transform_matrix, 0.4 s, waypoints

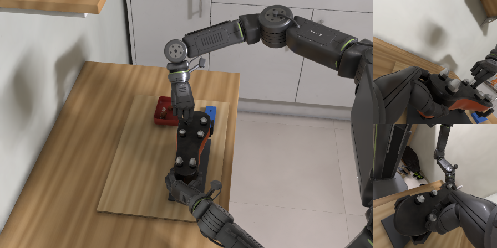R 556 -235 150, 0 1 -100, -34 94 1, 9, tips 13 24 105, 13 54 106, 5 37 62, -8 34 55, -18 33 50. L 533 -57 107, -1 -97 -26, -100 1 0, 59, tips 13 -5 105, 17 -77 106, 3 -76 106, -11 -75 102, -23 -73 92. Base. Camera 408 817 1118, 10 -72 -68, -99 -14 0
right matrix: -0.941 -0.339 -0.004 0.556 -0.339 0.941 0.006 -0.235 0.001 0.007 -1.000 0.150; gripper: 0.009; thumb: 0.013 0.024 0.105; index: 0.013 0.054 0.106; middle: 0.005 0.037 0.062; ring: -0.008 0.034 0.055; little: -0.018 0.033 0.050
left matrix: -0.001 -1.000 -0.006 0.533 -0.259 0.006 -0.966 -0.057 0.966 0.001 -0.259 0.107; gripper: 0.059; thumb: 0.013 -0.005 0.105; index: 0.017 -0.077 0.106; middle: 0.003 -0.076 0.106; ring: -0.011 -0.075 0.102; little: -0.023 -0.073 0.092
base: 0.000 0.000 0.000

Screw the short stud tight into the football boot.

right matrix: -0.998 0.065 -0.004 0.556 0.065 0.998 -0.005 -0.235 0.004 -0.006 -1.000 0.150; gripper: 0.000; thumb: 0.015 0.045 0.098; index: 0.016 0.033 0.097; middle: 0.005 0.037 0.059; ring: -0.009 0.034 0.052; little: -0.017 0.033 0.048
left matrix: 0.002 -1.000 -0.005 0.532 -0.274 0.005 -0.962 -0.057 0.962 0.003 -0.274 0.107; gripper: 0.045; thumb: 0.013 -0.036 0.100; index: 0.017 -0.063 0.106; middle: 0.003 -0.067 0.105; ring: -0.011 -0.070 0.102; little: -0.024 -0.074 0.092
